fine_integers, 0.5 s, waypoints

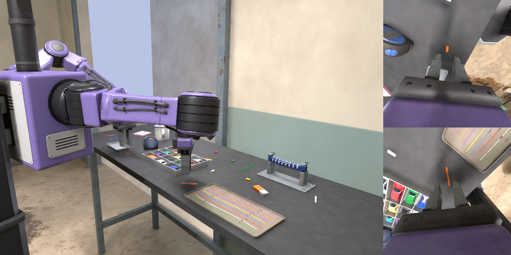R 394 -312 58, 0 0 -100, -87 -49 0, 30. L 483 104 58, 0 0 -100, -99 15 0, 30. Base. Camera -339 -849 434, 80 56 -24, 57 -82 0
39406,-31189,5774,-27060,15896,-12,2968,48347,10422,5812,-20494,23791,-45,2968,0,0,0

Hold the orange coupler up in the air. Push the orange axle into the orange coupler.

39389,-31662,4214,-27054,15891,-29,2308,48364,10293,4264,-21042,23308,-57,2445,0,0,2
